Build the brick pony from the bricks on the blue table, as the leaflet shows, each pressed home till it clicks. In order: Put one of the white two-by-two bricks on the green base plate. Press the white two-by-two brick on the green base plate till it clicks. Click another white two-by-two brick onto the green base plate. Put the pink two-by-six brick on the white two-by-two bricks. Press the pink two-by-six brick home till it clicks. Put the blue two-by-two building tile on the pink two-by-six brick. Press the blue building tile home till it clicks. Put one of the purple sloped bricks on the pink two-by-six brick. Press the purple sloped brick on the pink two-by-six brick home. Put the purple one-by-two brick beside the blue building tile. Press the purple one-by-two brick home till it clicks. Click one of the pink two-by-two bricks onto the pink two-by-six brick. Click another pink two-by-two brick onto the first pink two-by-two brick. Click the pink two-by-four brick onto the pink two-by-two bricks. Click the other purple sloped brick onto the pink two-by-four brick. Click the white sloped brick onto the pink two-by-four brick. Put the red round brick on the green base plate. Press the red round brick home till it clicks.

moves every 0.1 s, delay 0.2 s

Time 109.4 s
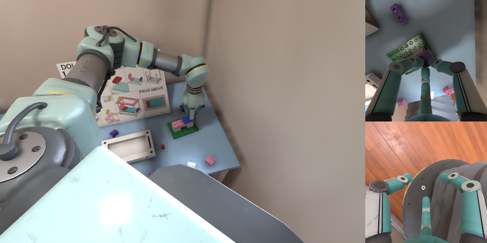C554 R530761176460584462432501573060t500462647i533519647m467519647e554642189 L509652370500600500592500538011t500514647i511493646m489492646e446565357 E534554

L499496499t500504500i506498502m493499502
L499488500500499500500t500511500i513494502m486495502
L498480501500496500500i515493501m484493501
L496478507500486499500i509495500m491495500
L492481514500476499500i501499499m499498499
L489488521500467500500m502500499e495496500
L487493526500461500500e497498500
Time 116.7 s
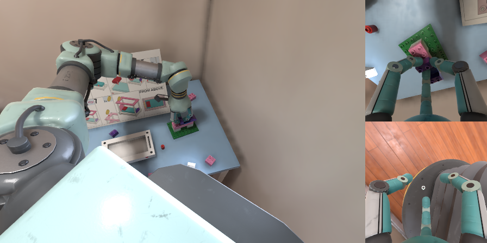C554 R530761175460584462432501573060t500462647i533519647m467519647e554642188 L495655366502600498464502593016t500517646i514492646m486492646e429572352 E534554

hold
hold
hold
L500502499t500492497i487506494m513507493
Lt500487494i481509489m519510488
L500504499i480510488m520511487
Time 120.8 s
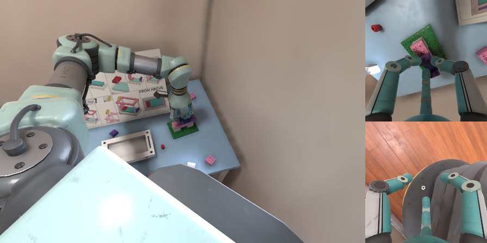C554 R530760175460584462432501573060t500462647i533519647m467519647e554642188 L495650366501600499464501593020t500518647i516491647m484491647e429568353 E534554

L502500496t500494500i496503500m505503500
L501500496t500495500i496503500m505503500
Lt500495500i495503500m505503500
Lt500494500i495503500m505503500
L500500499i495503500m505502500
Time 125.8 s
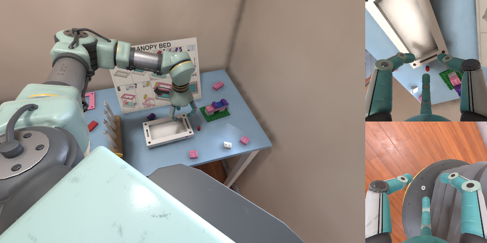C554 R531760175460584462432501573060t500462647i533519647m467519647e554642188 L496644365500600500467500594049t500533646i528483647m472484647e430565353 E534554

hold
hold
hold
L505499486500502500500
L510499472500504500500
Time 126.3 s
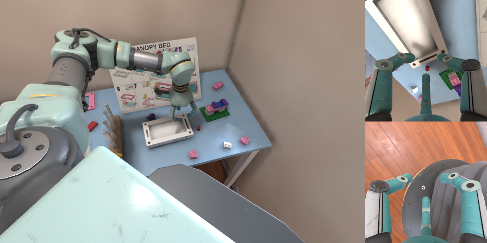C554 R530760175460584462432501573060t500462647i533519647m467519647e554642188 L496644365500600500467500594049t500533646i528483647m472484647e429565353 E534554

L517500454500507500500
L520500442500509500500
L523504435500511500500
L523508434500511500500
L522516440500511500500
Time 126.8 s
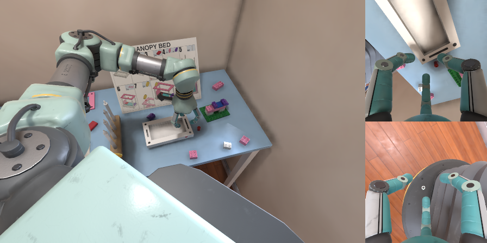C554 R530760175460584462432501573060t500462647i533519647m467519647e554642188 L500645354500600500472500596050t500533646i528483647m472484647e432567354 E534554

L518523449499510500500
L513526464499508500500
L508525477499506500500
L504518488
hold
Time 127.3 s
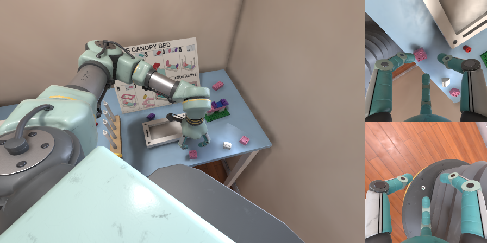C554 R530760175460584462432501573060t500462647i533519647m467519647e554642188 L507651333500600500486500599050t500533646i528483647m472484647e443574354 E534554

hold
hold
hold
hold
L500507498501501500500
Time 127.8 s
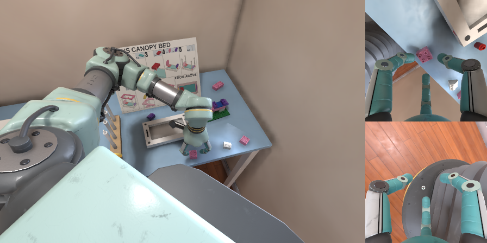C554 R530760175460584462432501573060t500462647i533519647m467519647e554642188 L509656330500600500489500599050t500533646i528483647m472484647e446578354 E534554

L499515498
L499523497e504511497
L499524498
L500522499
L500518499
L500511499
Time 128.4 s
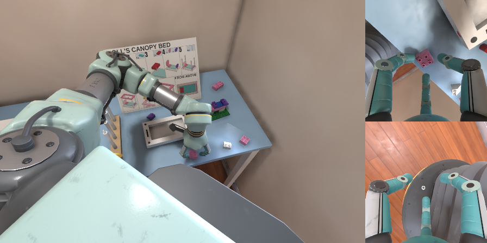C554 R530760175460584462432501573060t500462647i533519647m467519647e554642188 L509662330500600500490500599050t500533646i528483647m472484647e447580353 E534554

hold
hold
Lt500496500i497502500m504502500
Lt500489500i490506500m510506500
Lt500489500i490506500m511506500
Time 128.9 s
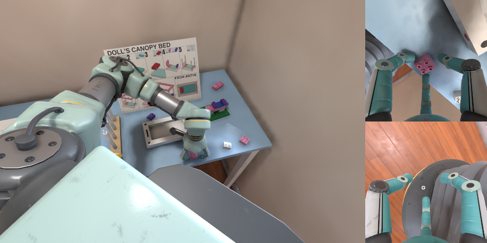C554 R530760175460584462432501573060t500462647i533519647m467519647e554642188 L509667329500600500490500599050t500533646i528483647m472484647e447583352 E534554

Lt500488500i489506500m511506500
Lt500500499i498501498m503501498
Lt500499498i493503496m507503496
hold
Li493502497m506502497
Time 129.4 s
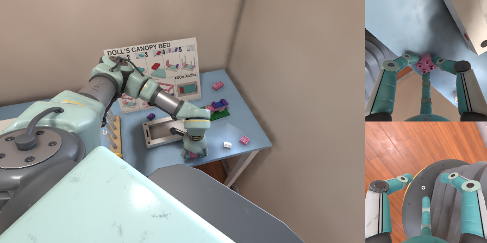C554 R530760175460584462432501573060t500462647i533519647m467519647e554642188 L509667329500600500490500599032t500522647i522488648m479488648e447583352 E534554

hold
hold
L500486499
L500473500500497500500
L502460504500488499500
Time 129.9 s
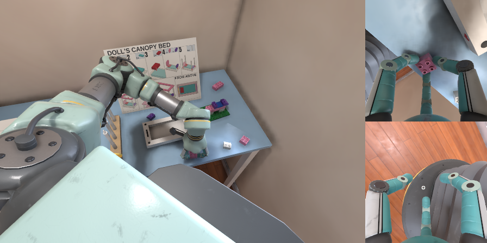C554 R530760175460584462432501573060t500462647i533519647m467519647e554642188 L509667329500600500490500599032t500523645i522489646m478489646e447583352 E534554

L504456509500476499500
L508457521500466500500
L512461532500459500500
L517468543500455500500
L519476549500453500500
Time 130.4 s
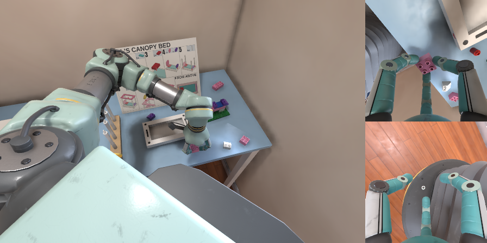C554 R530760175460584462432501573060t500462647i533519647m467519647e554642188 L510654332501600501471500596032t500523645i522489646m478489646e445578354 E534554

L521484553500453499500
L522490555500453499500
L522494556500453499500e520502501
L522497556500453499500e524502501
L522498556500453499500
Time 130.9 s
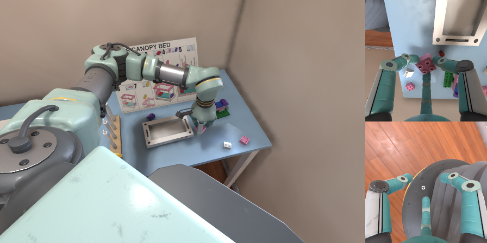C554 R530760175460584462432501573060t500462647i533519647m467519647e554642188 L517645350500600500421500562032t500523645i522489646m478489646e447576354 E534554

L522499556500454499500
L522500555500454500500
L520501553501456500500
L517504545501462500500
L513505535501470499500
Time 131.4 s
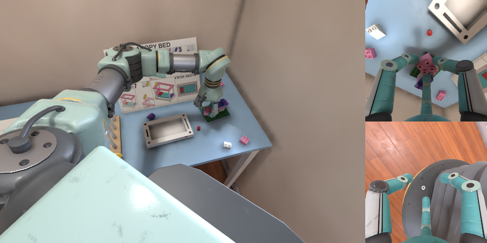C554 R530760175460584462432501573060t500462647i533519647m467519647e554642187 L526645373501600500400501504032t500523645i522489646m478489646e458577354 E534554

L508505521501481499500
hold
L501501503501496500500
L500499500
Li494501498
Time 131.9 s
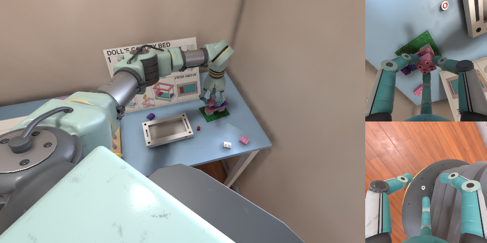C554 R530760175460584462432501573060t500462647i533519647m467519647e554642187 L531647386501600500406501466032t500523645i522489646m478489646e468578353 E534554

hold
L499499499
L498502499500500500500
L497506500499500501500m507501498
L497510500
L498512499
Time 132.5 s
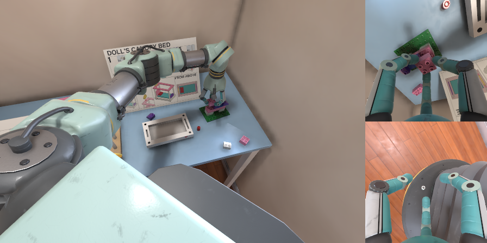C554 R530760175460584462432501573060t500462647i533519647m467519647e554642187 L531648386501600501406501465032t500523645i522488646m478489646e469578353 E534554

L499513499m506501498
L500511499
L500509499
L501506499
L501505499
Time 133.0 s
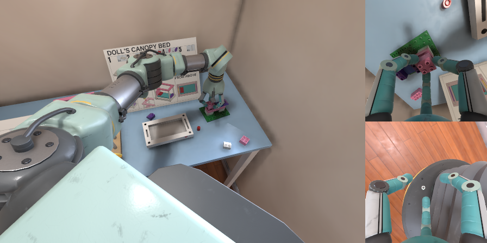C554 R530760175460584462432501573060t500462647i533519647m467519647e554642187 L530653386500600500406500465032t500522645i522488646m479489646e470581352 E534554

L501503499
L500503499
L499502499
L499501499
hold
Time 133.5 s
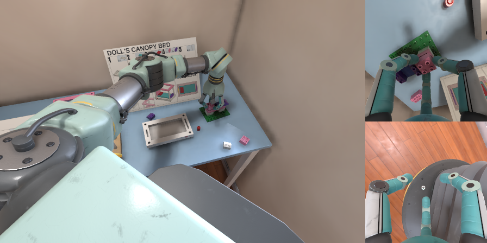C554 R530760175460584462432501573060t500462647i533519647m467519647e554642187 L531655386500600500406500465032t500522645i522488646m479489646e471582351 E534554

Li494502498
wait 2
L499500499t500492497i486506494m514506494
L499501499500500499500t500484492i476512487m524511487
L499503499t500479489i470516481m530515481
L499504499
L500505499t500482490
L500506499
L500507499t500482491
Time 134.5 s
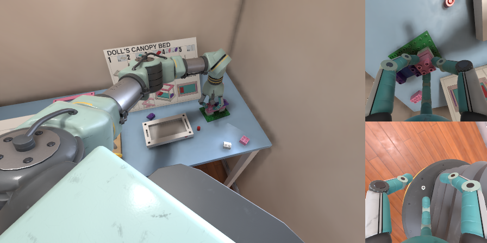C554 R530760175460584462432501573060t500462647i533519647m467519647e554642188 L531655387501600500406501465028t500520644i521489645m480490645e471583351 E534554

L500508499i470514483m529514483
L500508499
L500509499
hold
hold
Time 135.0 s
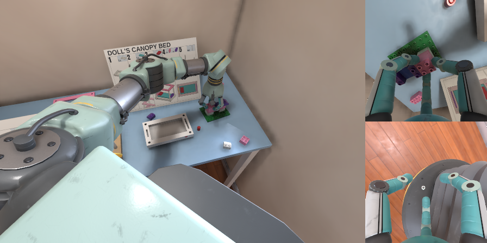C554 R530760176460584462432501573060t500462647i533519647m467519647e554642188 L531656387501600500407501464028t500520644i521489645m480490645e471583351 E534554

Li471515482m529515482
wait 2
L499502499
L499498499t500485493i477511488m522511488
L499497499t500495498i492504497m508504497
Lt500501500i501500500m499500500
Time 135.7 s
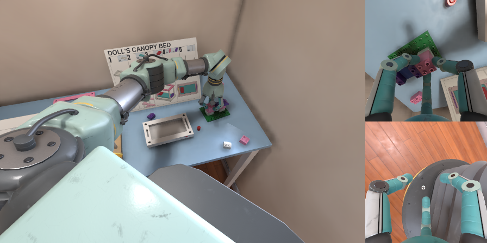C554 R531760176460584462432501573060t500462647i533519647m467519647e554642189 L531657387501600500407501464028t500520644i521490645m480491645e472584352 E534554

Lt500502500i501499500m499499500
L499498499500500500500t500502500i501499500m498499500
hold
hold
hold
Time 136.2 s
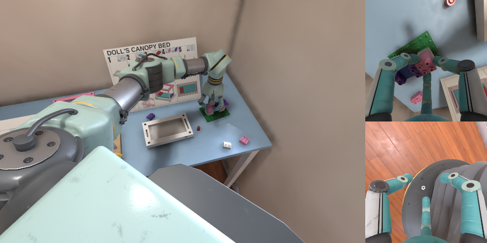C554 R530760175460584462432501573060t500462647i533519647m467519647e554642187 L530656387501600500406501465034t500523644i524489645m477489645e471583351 E534554

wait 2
L500486499t500505501i504497500m497497501
L501474497500502500500t500507501i506495500m496496501
L507460491500510500500t500507502i504495501m496495501
L515454481500519500500t500505501i502497501m497497501
L527458468500526500500
L537467457500530500500m499499500
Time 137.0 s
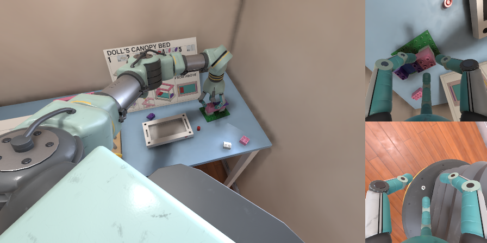C554 R530760175460584462432501573060t500462647i533519647m467519647e554642187 L531650386501600500406501467045t500530646i528485646m474486646e470580352 E534554

L545478449500532500500m499499500
L548487445500533501500
L549495444500533500500
L549502444500533500500
L547511445500533500500
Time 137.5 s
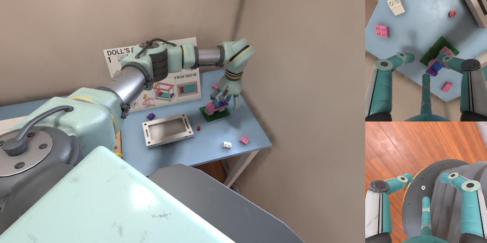C554 R530760175460584462432501573060t500462647i533519647m467519647e554642187 L545639371501600500400501504049t500533646i529484646m472484646e477573353 E534554

L545520449501533500500
L537531457501531500500
L528538467500528500500
L517537479500522500500
L509532488500517500500
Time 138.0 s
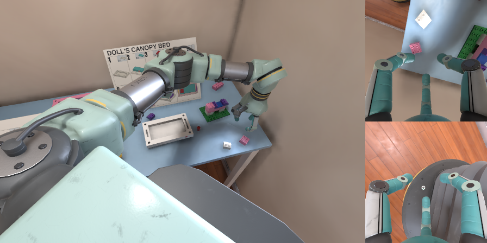C554 R530760175460584462432501573060t500462647i533519647m467519647e553642188 L563644351500600500412500547049t500533646i529484646m472484647e493575346 E534554

L503521495500511499500
hold
hold
hold
hold
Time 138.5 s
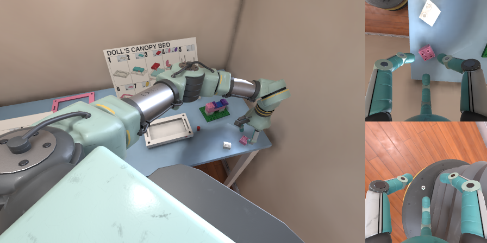C554 R530760175460584462432501573060t500462647i533519647m467519647e553642187 L567655346500600500424500566049t500533646i529484646m472484647e499581341 E534554

hold
hold
L498499500
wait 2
L497507500
L497515499
L497522499501501501500
L498524499
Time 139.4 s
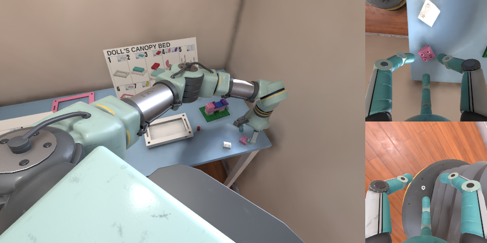C554 R530760175460584462432501573060t500462647i533519647m467519647e553642188 L567657346500600500425500566049t500533646i529484646m472484647e498582341 E534554

L498522499
L499518499
hold
L499505499
L499501500
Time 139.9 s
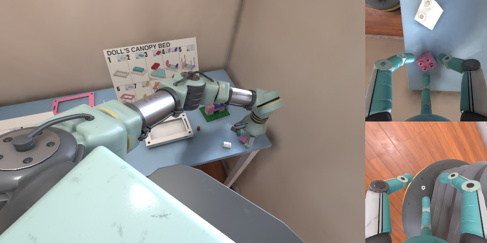C554 R530760175460584462432501573060t500462647i533519647m467519647e553642188 L566665346499600500425499567049t500533646i529484646m472484647e499586338 E534554

Lt500497500i497502500m504502500
Lt500489500i490505500m509505500
Lt500498500i496502499m504502499
Lt500499500i499501500m502501500
Lt500500501i500501500m501500500
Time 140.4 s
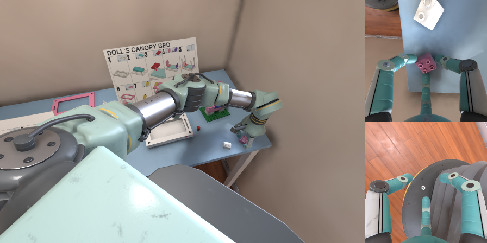C554 R530760175460584462432501573060t500462647i533519647m467519647e553642187 L567666346499600501425499567038t500526646i524486646m476486647e500587338 E534554

Lt500495499i495503499m506503499
Lt500493498i492504497m508504497
hold
Li493503498m507504498
hold
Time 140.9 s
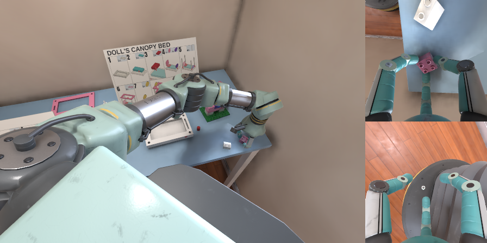C554 R530760175460584462432501573060t500462647i533519647m467519647e553642188 L567666346499600501425499567033t500524646i522488646m479488646e500587338 E534554

hold
L499487499m507503497
L498474500
L495456504500504499500
L490446510500508500500
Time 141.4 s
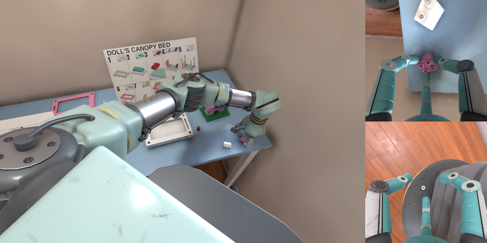C554 R530760175460584462432501573060t500462647i533519647m467519647e553642187 L567665346499600500425499567033t500524646i522488646m479488646e500587338 E534554

L480445520499512500500
L470451531499514500500
L460463541499515500500
L455474547500516500500
L451485550500516500500
